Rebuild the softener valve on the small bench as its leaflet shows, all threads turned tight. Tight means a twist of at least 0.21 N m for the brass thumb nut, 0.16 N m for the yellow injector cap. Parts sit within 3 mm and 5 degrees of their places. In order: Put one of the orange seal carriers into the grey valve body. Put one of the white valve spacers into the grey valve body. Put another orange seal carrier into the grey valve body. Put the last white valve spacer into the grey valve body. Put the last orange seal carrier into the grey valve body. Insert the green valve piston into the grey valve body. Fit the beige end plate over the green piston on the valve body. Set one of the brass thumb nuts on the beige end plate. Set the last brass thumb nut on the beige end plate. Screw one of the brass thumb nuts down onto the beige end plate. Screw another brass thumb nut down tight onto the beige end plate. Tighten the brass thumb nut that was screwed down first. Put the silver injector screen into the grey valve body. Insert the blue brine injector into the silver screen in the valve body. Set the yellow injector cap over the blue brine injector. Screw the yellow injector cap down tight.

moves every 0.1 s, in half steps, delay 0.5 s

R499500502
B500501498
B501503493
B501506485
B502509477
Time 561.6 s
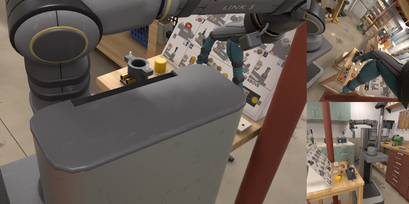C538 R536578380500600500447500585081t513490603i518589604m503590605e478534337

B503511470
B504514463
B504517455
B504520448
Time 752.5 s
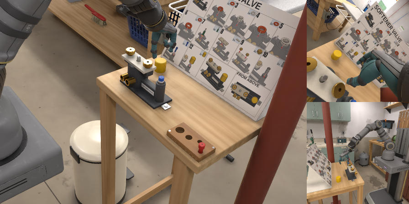C538 R518625482500600500578500563034t512508604i513570605m505537562e466546403

R501526507
hold
hold
R501500498
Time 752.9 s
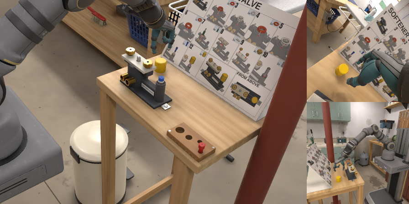C538 R519635498500600499578501563034t512508604i513570605m505537562e470557416

hold
hold
hold
hold
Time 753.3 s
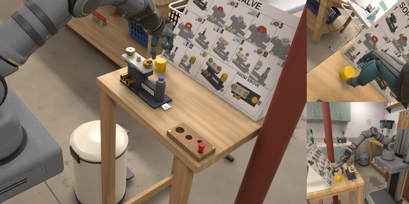C538 R519640500500600500577500563034t512508604i513570605m505537562e470559417

hold
R500514500
R499530502
R499542502
R499540502
R503526499
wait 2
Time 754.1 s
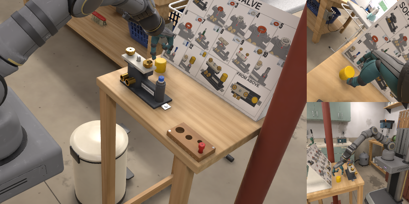C538 R519640500500600500577500563034t512508604i513570605m505537562e470559417

R501500498
hold
Rt500503500i500497500
Rt500508500i500491500
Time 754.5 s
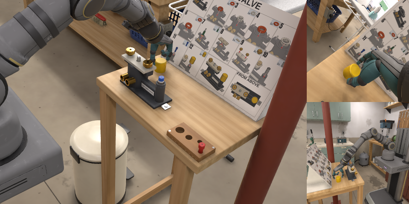C538 R519647500500600500577500563034t512508604i513570605m505537562e471562420

Rt500512500i500488500
Rt500511500i500489500
Rt500502500i500497500
Rt501506499i501493499m500500498
Rt501511497i502488497m500500497
Rt501512497i501488497
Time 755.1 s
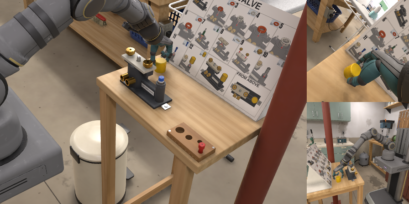C538 R519647500500600500577500563026t512512605i513565605m505537562e471562420

Rt501515497i501485496m500500497
R501492498i501486497
R501486498m500500497
R500474496
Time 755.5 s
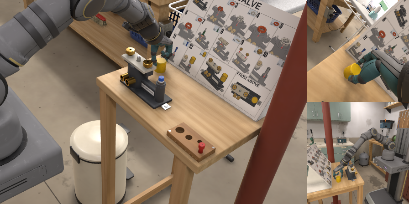C538 R519647500500600500577500563021t513516605i513561606m505537561e471562420

R499466491
R498454484500496500500m500500498
R498446473500492500500
R500442459500482500500e507464440
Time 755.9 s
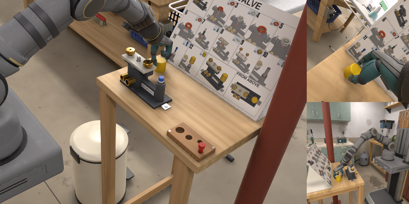C538 R519646500500600500577500563020t513516604i512561605m505537557e471561420

R500442448500470500500m500500498
R499444439499460502500
R499448435499456502500
R499452430499454502500
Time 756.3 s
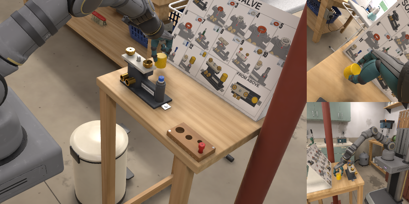C538 R519640498500600500576500565020t513516604i512561605m505537555e470557416

R498456428500452500500
R499460424500452500500
R499462424500452500500
R498468421501454503500
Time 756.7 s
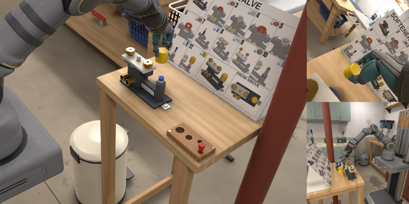C538 R519631490500600500565500576020t513516604i512561605m505537553e472553406

R498472421501454503500
R499480424501460503500
R499488428499466502500e509540430
R499498441499478502500
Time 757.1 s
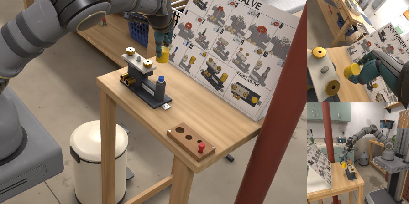C538 R518624478501600500541500591020t513516604i512561605m505537553e475552389

R498508454499488502500
R500514470
R500516485
hold
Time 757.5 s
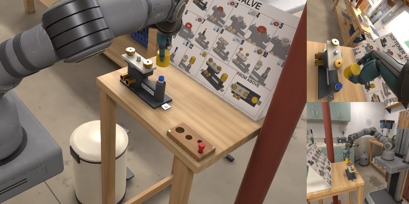C538 R518619463501600500515499599020t513516604i512561605m505537553e478559370

hold
Rt499514497i502485496m500501499
R500500500
hold
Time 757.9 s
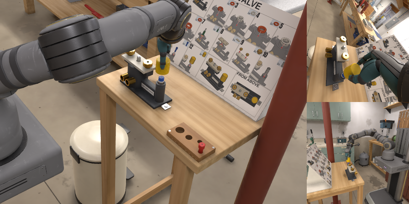C538 R518621457500600500510500600020t513516604i512561605m505537553e478562364

hold
hold
Rt502514498i502486497
hold
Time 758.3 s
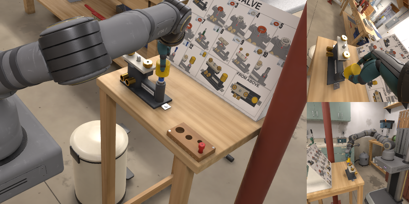C538 R518622457500600500510500600021t511516604i512561605m505538552e478562364

hold
R499510502
R497520503
R497532503
R499536502
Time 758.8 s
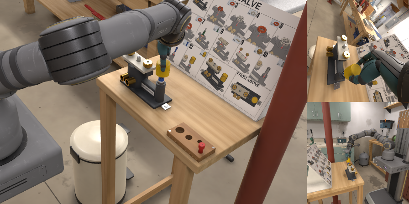C538 R518622457500600500510500600021t511516604i513560605m505538552e478562364

R500536500
R500534500
R500528500t502515497
R500520500500504500500
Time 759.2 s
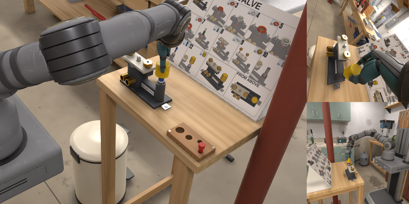C538 R517623457500600500510500600021t511516605i513561605m505538552e478562365

R500512500500530500500
R500504500500558500500
R497502501498578499500
R498504499498586499500
